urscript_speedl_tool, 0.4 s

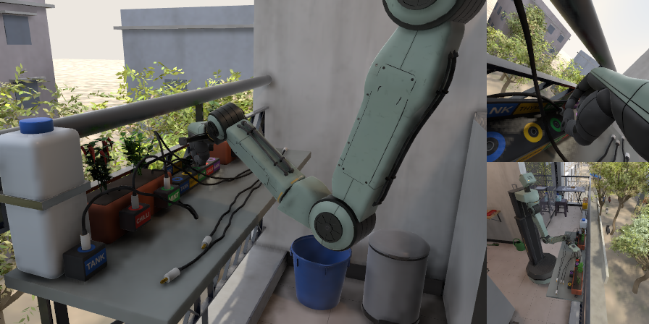R -132 314 1081, -15 89 43, -34 -46 82, 0, tips 22 48 128, 25 64 130, 8 52 88, -13 48 79. Base. Camera 371, 0 28 96, 100 0 0

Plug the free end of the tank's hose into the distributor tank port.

speedl(in_tool([-0.010, -0.002, -0.020, 0.22, -0.10, 0.24]), a=5)
rq_move(230)
set_thumb([0.000, -0.038, 0.007])
set_index([-0.004, 0.041, 0.002])
set_middle([0.001, -0.002, 0.003])
set_ring([0.000, 0.000, 0.003])
set_base([0.000, 0.000, 0.000])
